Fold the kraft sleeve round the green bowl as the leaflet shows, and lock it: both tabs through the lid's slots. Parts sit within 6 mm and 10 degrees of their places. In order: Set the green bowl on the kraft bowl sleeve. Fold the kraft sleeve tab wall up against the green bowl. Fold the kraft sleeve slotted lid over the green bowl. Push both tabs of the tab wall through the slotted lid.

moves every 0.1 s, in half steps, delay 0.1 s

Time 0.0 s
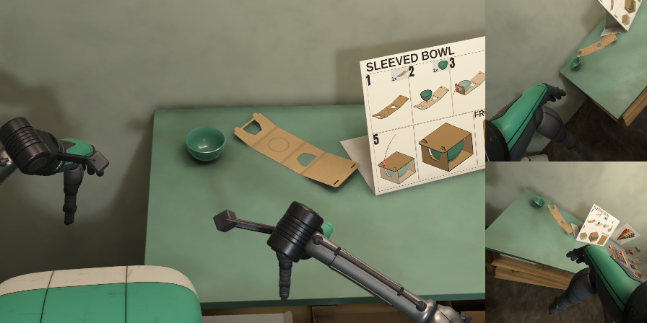C543 R525731440500600499523501597096t515488623i521606624m504606625r487607622l472604602e587701366 L439722470500600500476501403096t515512623i521394624m504394625r487393622l472396602e369721413

hold
Lt500501499i500498499
Lt500508497i500491496m500495498r500498499
Lt499515492i500484491m500490494r500492495l499495497
Lt501520487i500478485m500481487r500485490l499489492
Lt499517487m500481486r500483488l498482484
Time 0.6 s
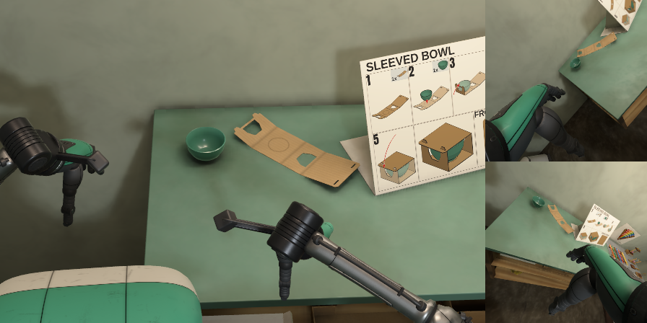C543 R525731440500600499523501597096t515488623i521606624m504606625r487607622l472604602e587701366 L439722470500600500476501403096t515519620i521388622m504389623r487391620l472395602e369721413

Li500490490m500487490l499487487
Lt500506494i500495494m500494494r500492494
Lr500494495l499495494
Lt501500499m500499499l500498497
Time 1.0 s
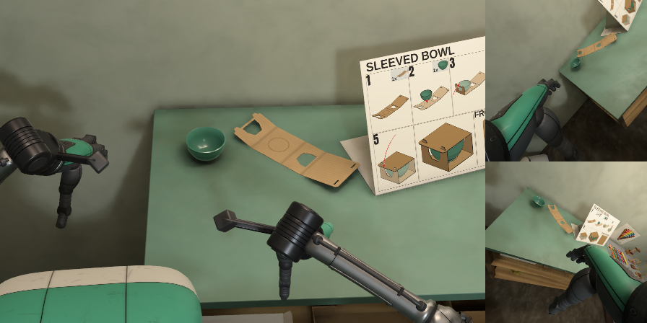C543 R525731440500600499523501597096t515488623i521606624m504606625r487607622l472604602e587701366 L439722470500600500476501403096t514536607i521371608m504371609r487374608l470378587e369721413

Rm500498500 Ll500498498
Ri498500500m500481499r500489501l500498501
Ri496500500m500456485r500458494l502476507
Ri495500500m502445462r502437467l506446496
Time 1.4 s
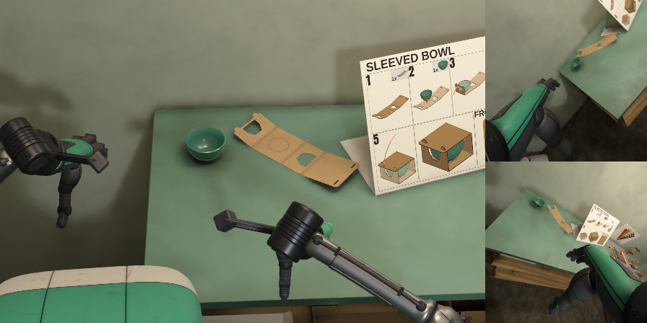C543 R525731440500600499523501597096t515488623i521606624m504601625r487604622l472604603e587701366 L439722470500600500476501403096t515536606i521370607m504370608r487369605l469375583e369721413

Rm502459456r503449447l507439468
Ri498500500m502482469r502476456l505461455
Rr501496479l501489465
Rm500499494l500501483
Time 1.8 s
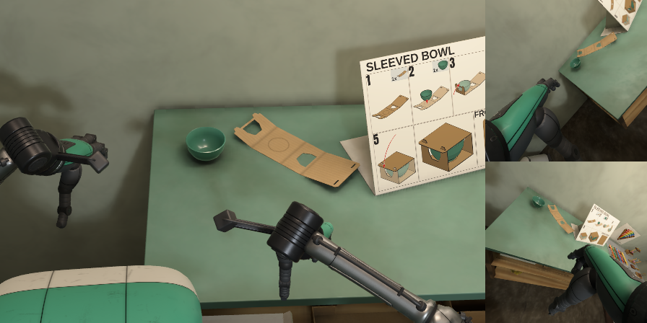C543 R525731440500600499523501597071t515488623i516604624m506544582r490540574l479538577e587701366 L439722470500600500476501403096t515536606i521370607m504370608r487369605l469375584e369721413

Rm500500495r500500498
Rr500501496l501500497 B502501500
B508504500
Rr500500498 B516507500
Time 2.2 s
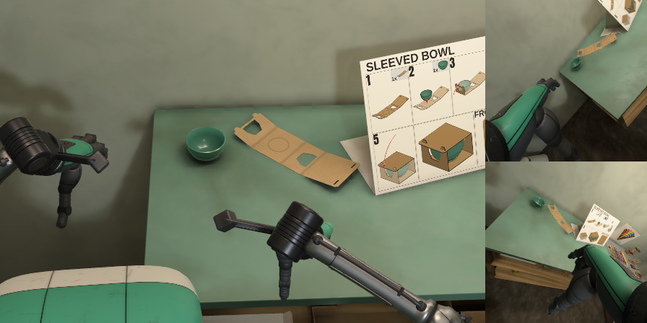C543 R525731440500600499523501597072t515488623i516605624m506544575r490539568l479539560e586701366 L439722470500600501476501403096t515536606i521370607m504370608r487369605l469375584e369721413

Rr500500499 B524510501
B530513501
R499502506 B534515501
B535515500
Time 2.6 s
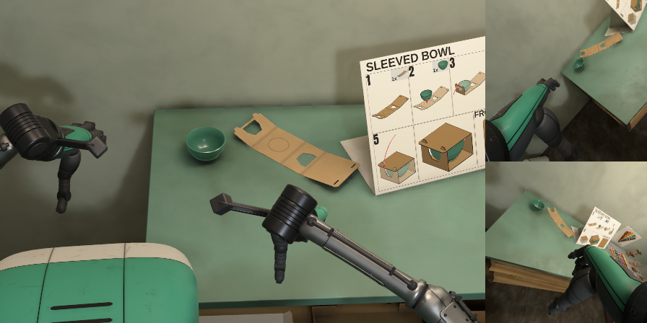C543 R523731450500600499523501597072t515488623i516605624m506544574r490540566l479539560e585701376 L437722480500600501476501403096t515536606i521370607m504370608r487369605l469375584e367721423

B535515500
B533514501
B529513501
L500498498 B523510500
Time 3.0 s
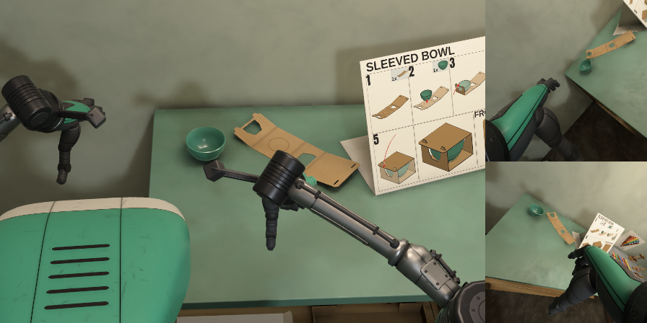C543 R519731467500600499523501597072t515488623i516605624m506544574r490540566l479539560e582701393 L433722497500600500476500403096t515536606i521370607m504370608r487369605l469375584e364721439

B515507500
B507503500
hold
B501500500
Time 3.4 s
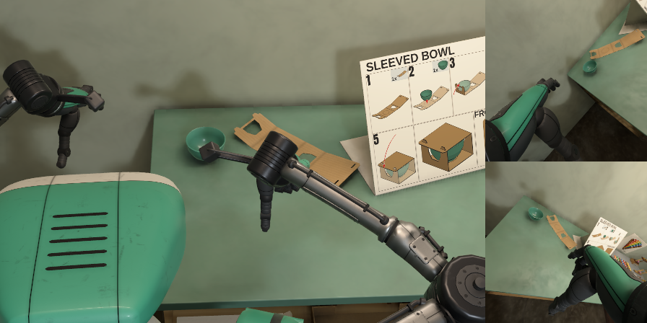C543 R518732475501600499523501597072t515488623i516605624m506544574r490540566l479539560e580701401 L432722505501600500476500403096t515536606i521370607m504370608r487369605l469375584e363721447

B502501500
B503502500
B504502500
B505502501
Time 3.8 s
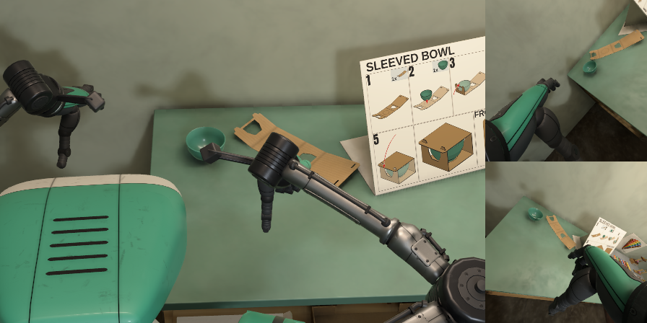C543 R518731475500600499523501597072t515488623i516605624m506544574r490540566l479539560e580701401 L432722505500600501476501403096t515536606i521370607m504370608r487369605l469375584e363721447

B505502500
B505502500
B506503500
B507503500
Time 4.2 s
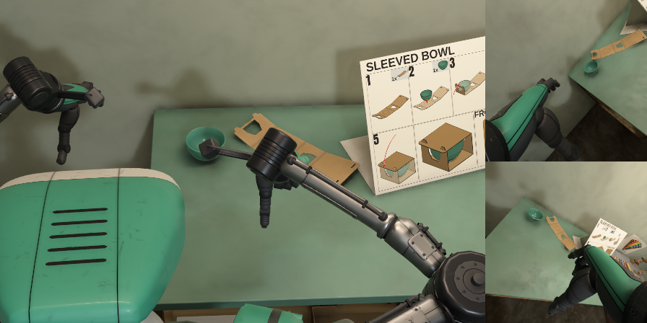C543 R517731477500600499523501597072t515488623i516605624m506544574r490540566l479539560e580701404 L431722507500600500476501403096t515536606i521370607m504370608r487369605l469375584e362721450

B508503500
B509504500
B509504500
B509504500
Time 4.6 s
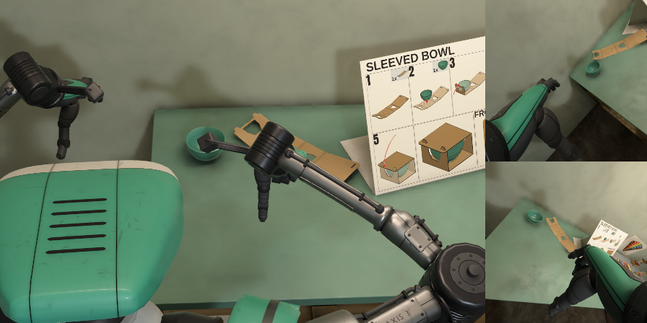C543 R517731481500600499523501597072t515488623i516605624m506544574r490540566l479539560e579701408 L431722511500600501476501403096t515536606i521370607m504370608r487369605l469375584e362721453

B509504501
B509504501
B510504500
B510504500
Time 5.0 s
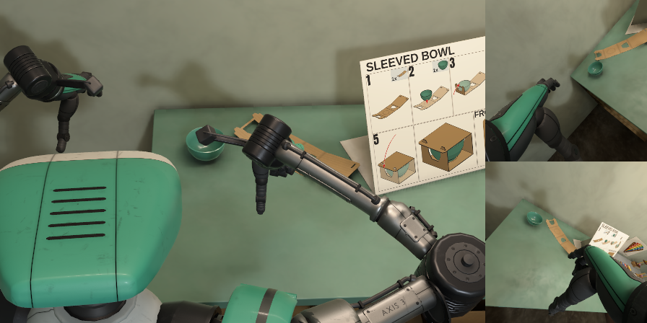C543 R516731485500600499523501597072t515488623i516605624m506544574r490540566l479539560e578701412 L430722515500600500477501403096t515536606i521370607m504370608r487369605l469375584e361721457

B510505500
B510505500
B510504500
B509504500
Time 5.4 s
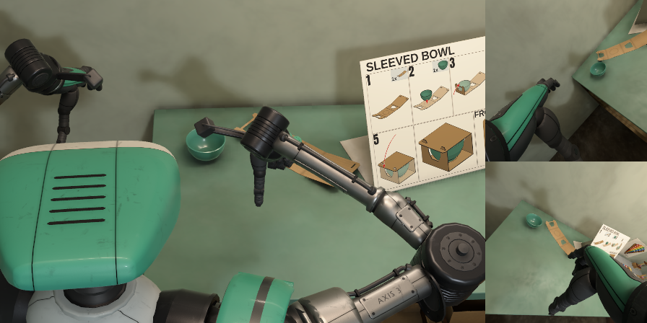C543 R515731490500600499523501597072t515488623i516605624m506544574r490540566l479539560e577701417 L429722520500600500477501403096t515536606i521370607m504370608r487369605l469375584e360721462

B509504500
B509504500
B508503501
B508503501
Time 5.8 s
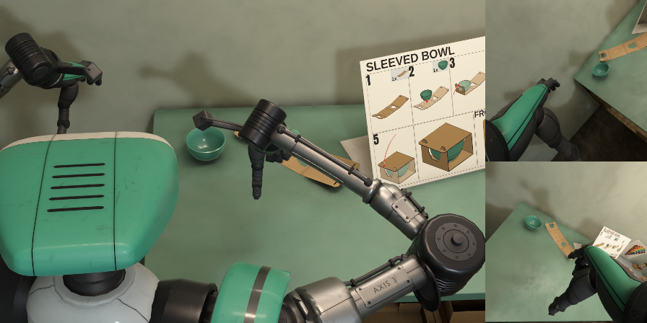C543 R514731494500600499523501597072t515488623i516605624m506544574r490540566l479539560e577701421 L428722524500600500477501403096t515536606i521370607m504370608r487369605l469375584e359721466

B508503500
B507503500
B506503500
B505503500
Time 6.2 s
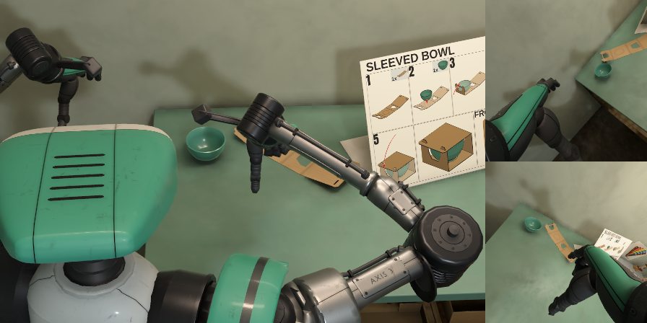C543 R513731498500600499523501597072t515488623i516605624m506544574r490540566l479539560e576701425 L427722528500600500477501403096t515536606i521370607m504370608r487369605l469375584e358721470

B504502500
B504502500
hold
B502501500
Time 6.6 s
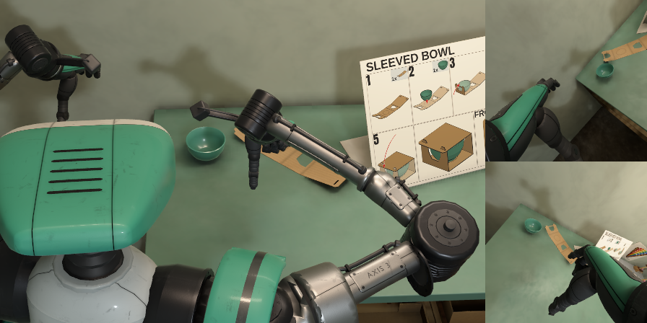C543 R513731500500600499522501597072t515488623i516605624m506544574r490540566l479539560e575701427 L427722530500600500477501403096t515536606i521370607m504370608r487369605l469375584e358721472

hold
hold
hold
hold
hold
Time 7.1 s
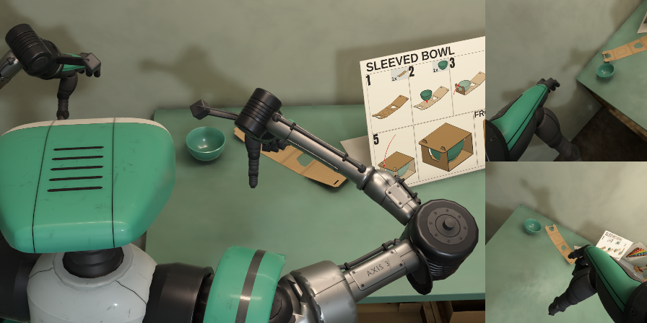C543 R513731501500600499522501597072t515488623i516605624m506544574r490540566l479539560e575701427 L427722530500600500477501403096t515536606i521370607m504370608r487369605l469375584e358721473

hold
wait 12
L513508510t500497503i500504503m500503503r500503503l501503504
L529520520t500491508i500509508m500509508r500509508l502508509
L547534535t500488510i500511510m500512510r500512510l502511511
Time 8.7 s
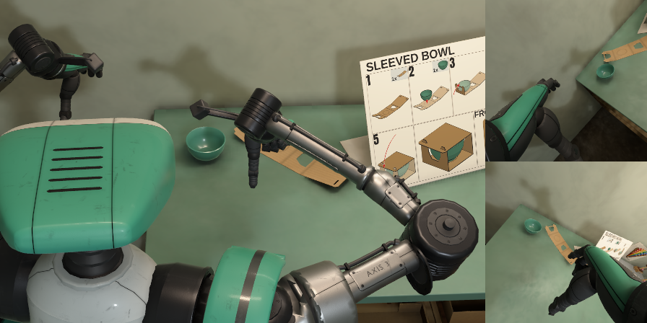C543 R513731501500600499523501597072t515488623i516605624m506544574r490540566l479539560e575701427 L428723532500600500477501403096t515535608i521372608m504371610r487371606l470377586e359721473

L562542545t500490508i500511509m500512509r500512509l501509509
L569548550t500492505i500506505m500506504r500506504
L569548552t500497502i500503501m500501500r500504502
L569548552t500500499i500506502m500502500
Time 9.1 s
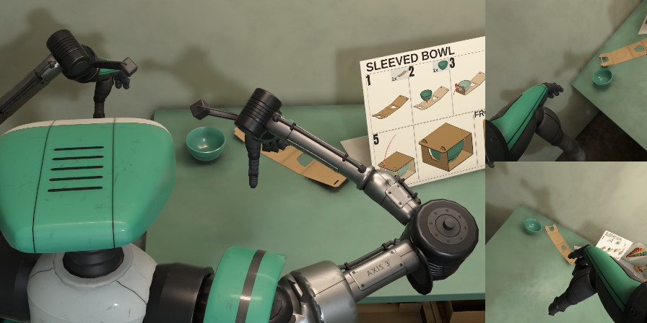C543 R513731501501600499523501597072t515488623i516605624m506544574r490540566l479539560e575701427 L442732542500600500477500403096t515522618i521383618m504384620r487383616l471387596e369725479

L569550550t500507495i500502501m500502501
L571550551t500502499
L571550553t500496502i500498499m500499500
L569550552t500486506i500506502m500502500
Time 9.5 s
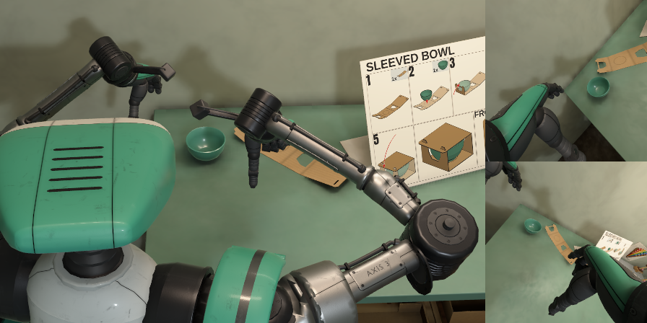C543 R513731501501600499523501597072t515488623i516605624m506544574r490540566l479539560e575701427 L457743553500600500477500403096t515525616i521386619m504385620r487385616l471387596e383727484

L567550550t500499500i501500500m500500501
L567552550502500500500t500499500i500499500m500499500
L567554550t500494502i500502501m500502501
L566558548t500501500i500499500m500501500
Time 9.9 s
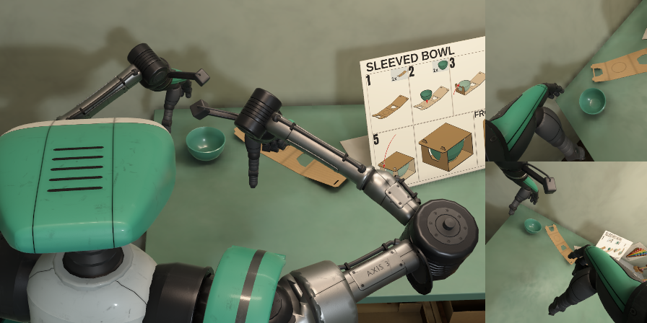C543 R513731501501600499523501597072t515488623i516605624m506544574r490540566l479539560e575701427 L472754564500600499476499403096t515519619i521386620m504385620r487385616l471387596e400727487

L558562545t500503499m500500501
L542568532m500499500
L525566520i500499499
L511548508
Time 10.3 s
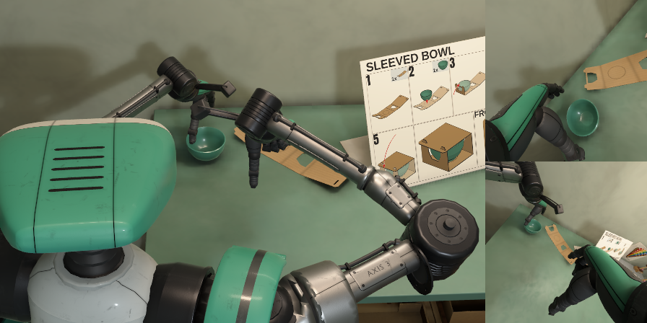C543 R513731501500600499523501597072t515488623i516605624m506544574r490540566l479539560e575701427 L483768572500600499476499403096t515520618i521386620m504385621r487385616l471387596e418725486

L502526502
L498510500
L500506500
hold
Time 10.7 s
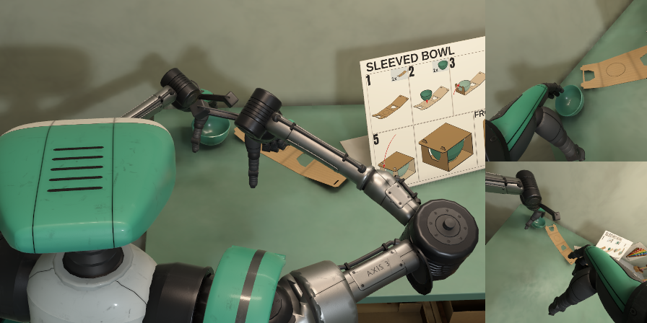C543 R513731501500600499522501597072t515488623i516605624m506544574r490540566l479539560e575701427 L484774573500600500476500403096t515521618i521386619m504386621r487385616l471387596e421727485

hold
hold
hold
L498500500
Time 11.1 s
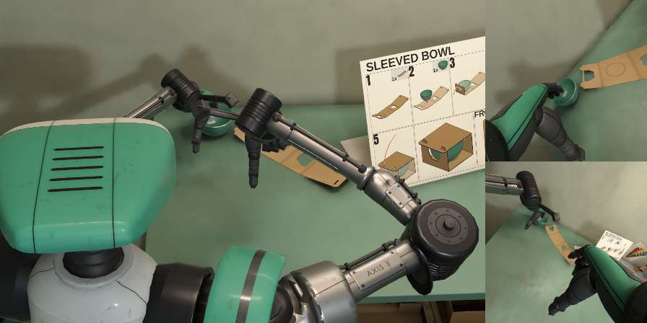C543 R513731501500600499523501597072t515488623i516605624m506544574r490540566l479539560e575701427 L484774573500600500476500403096t515521618i521386619m504386621r487385616l471387596e421727485

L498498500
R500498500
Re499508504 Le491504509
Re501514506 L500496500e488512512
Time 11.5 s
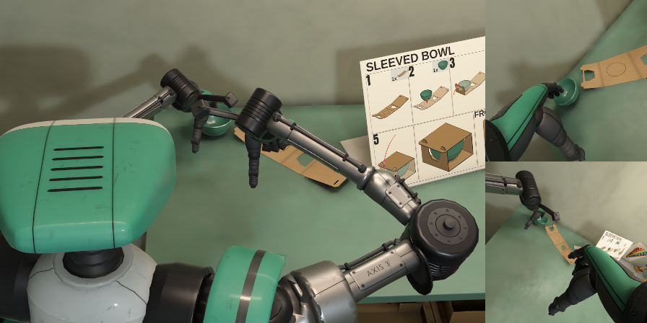C543 R513731501500600499523501597072t515488623i516605624m506544574r490540566l479539560e575701427 L484774573500600500477500403096t515521618i521386619m504386621r487385616l471387596e421727485

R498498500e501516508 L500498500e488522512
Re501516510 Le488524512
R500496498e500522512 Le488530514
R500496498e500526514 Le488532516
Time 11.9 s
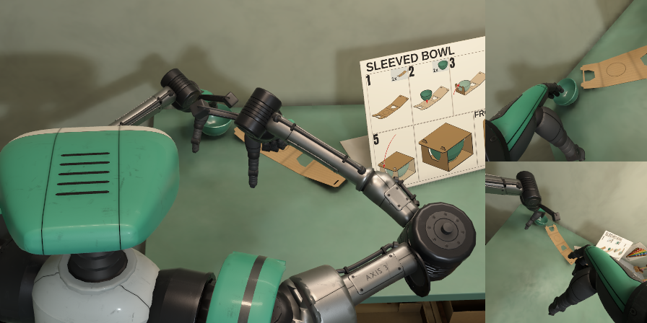C543 R513731501500600499522501597072t515488623i516605624m506544574r490540566l479539560e575704429 L484774573500600500477500403096t515521618i521386619m504385621r487385616l471387596e418731487

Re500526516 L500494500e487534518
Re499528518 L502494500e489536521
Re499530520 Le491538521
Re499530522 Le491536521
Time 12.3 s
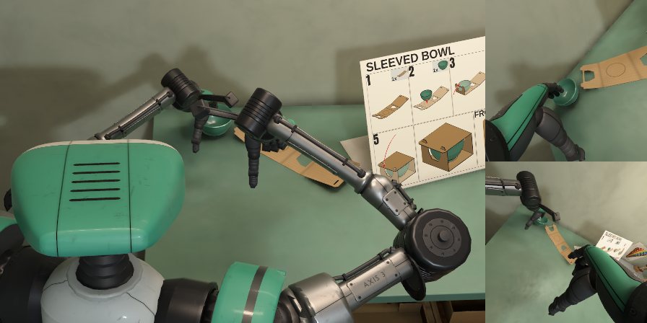C543 R513731501500600499523501597072t515488623i516605624m506544574r490540566l479539560e575710433 L484774573500600500477500403096t515521618i521386619m504385621r487385616l471387596e415738491

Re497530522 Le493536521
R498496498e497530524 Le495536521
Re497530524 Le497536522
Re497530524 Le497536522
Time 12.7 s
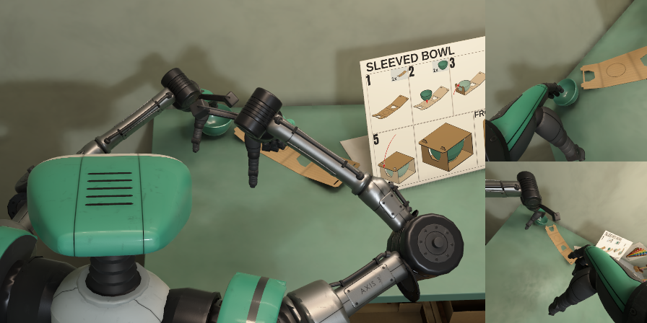C543 R513731501501600499523501597072t515488623i516605624m506544574r490540566l479539560e575717437 L484774573500600500477500403096t515521618i521386619m504385621r487385616l471387596e414747496

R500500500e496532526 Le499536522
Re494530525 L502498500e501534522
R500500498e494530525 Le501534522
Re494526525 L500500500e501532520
